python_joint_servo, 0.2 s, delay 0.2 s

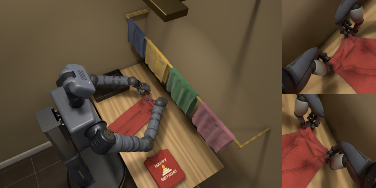R joints 45 13 -52 71 37 -56 6, 631 -20 851, 1 0 -100, 81 58 1, 0, tips 17 44 122, 21 58 125, 4 57 125, -13 54 122, -28 56 109. L joints 36 27 -47 89 26 -63 29, 603 135 853, 1 0 -100, -97 25 -1, 1, tips 17 -43 122, 20 -58 125, 4 -59 125, -13 -56 122, -28 -57 109. Torso joints 761. Base. Camera -44 -658 2248, 36 47 -81, 83 -56 4
right.servo_j([0.783, 0.228, -0.903, 1.234, 0.644, -0.985, 0.103])
right.gripper.move(0.000)
right.move_thumb(0.017, 0.044, 0.122)
right.move_index(0.021, 0.058, 0.125)
right.move_middle(0.004, 0.057, 0.125)
right.move_ring(-0.013, 0.054, 0.122)
right.move_little(-0.028, 0.056, 0.109)
left.servo_j([0.626, 0.479, -0.820, 1.548, 0.456, -1.093, 0.504])
left.gripper.move(0.001)
left.move_thumb(0.017, -0.043, 0.122)
left.move_index(0.020, -0.058, 0.125)
left.move_middle(0.004, -0.059, 0.125)
left.move_ring(-0.013, -0.056, 0.122)
left.move_little(-0.028, -0.057, 0.109)
torso.move(0.761)
base.move(0.000, 0.000, 0.000)

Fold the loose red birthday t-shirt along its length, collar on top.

right.servo_j([0.727, 0.323, -0.887, 1.513, 0.582, -1.095, 0.214])
right.move_thumb(0.017, 0.053, 0.118)
right.move_index(0.021, 0.050, 0.122)
right.move_middle(0.005, 0.053, 0.123)
right.move_little(-0.027, 0.056, 0.109)
left.servo_j([0.580, 0.533, -0.808, 1.775, 0.392, -1.214, 0.589])
left.gripper.move(0.000)
left.move_thumb(0.017, -0.052, 0.119)
left.move_index(0.021, -0.051, 0.123)
left.move_middle(0.004, -0.055, 0.124)
left.move_ring(-0.012, -0.055, 0.121)
left.move_little(-0.028, -0.056, 0.109)
